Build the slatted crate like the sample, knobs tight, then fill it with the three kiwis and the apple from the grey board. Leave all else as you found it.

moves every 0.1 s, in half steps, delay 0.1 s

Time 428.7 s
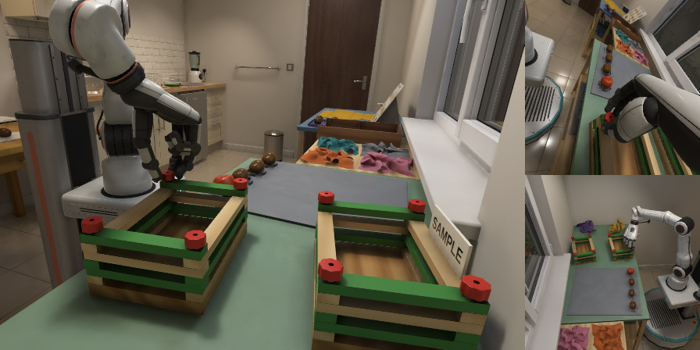C518 R452555418500600500567500574022t522543677i534587678m508587678r486557594l469555585e400473486

Rm500499500
Rt501514496i498492498m500495497r500500498l501500498
Rt502526492i498487496m500490495r500500496l501501496
Rt502523494r500500496
Rt502525492i498486496m499489495r500500496l501501496
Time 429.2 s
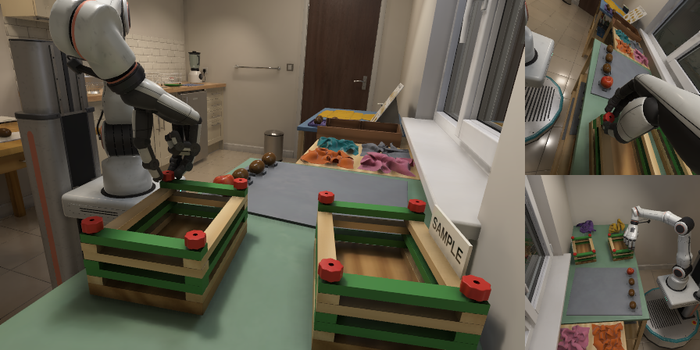C518 R452555418500600500567500574019t521545676i534586678m509585677r486557592l470556583e400473486

Rr500500496l501501497
Rr500500496l501501497
Rr500501496l500501497
hold
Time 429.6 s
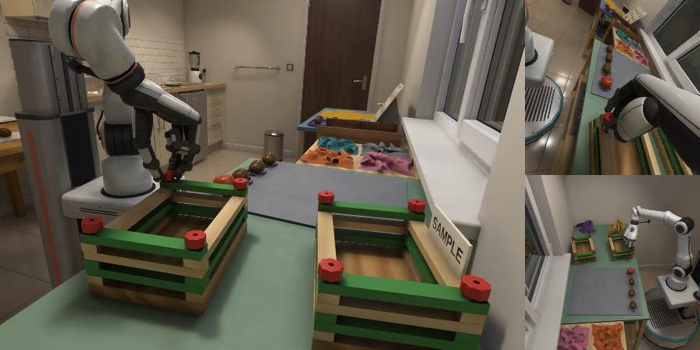C518 R451555418500600500567500574018t521546676i534586678m508585677r486557587l470557578e400473486

Rt503524492i497486495r500501496l500501497
R500498500500502500500
R500498500500508500500r499501497l500501497
R500498500500516500500
